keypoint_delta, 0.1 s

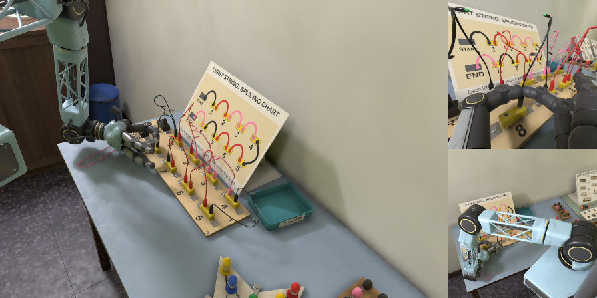R -169 675 907, 100 3 -5, -5 1 -100, 0, tips 0 -11 159, 30 105 171, 0 8 162, -30 105 171. Base. Camera 751, 5 61 79, 100 -9 0

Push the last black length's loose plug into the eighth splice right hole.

R499507500500500501500500501t500505497i500510494m500491495r500509494 B500500500
